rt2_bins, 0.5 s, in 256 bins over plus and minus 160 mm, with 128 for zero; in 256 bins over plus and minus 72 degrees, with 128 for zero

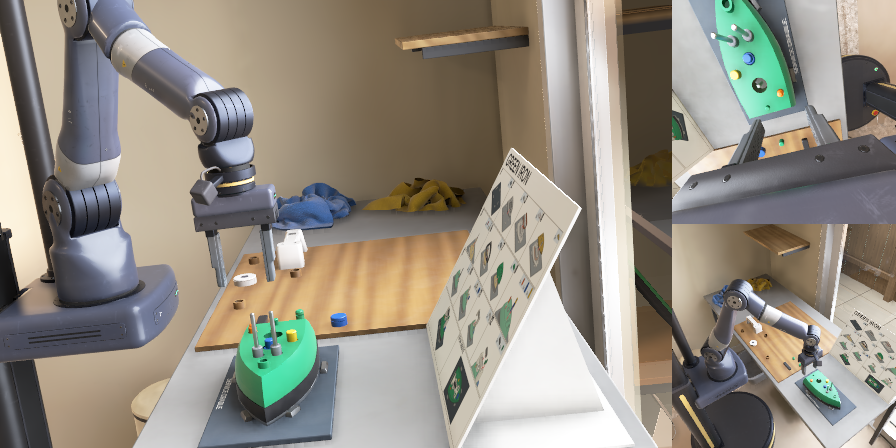R 387 -329 947, 0 -1 -100, -100 0 0, 58. Base. Camera 591 -1496 1269, -6 97 -22, 99 3 -12

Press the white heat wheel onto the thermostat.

0 111 219 128 128 128 128 120 128 128 128
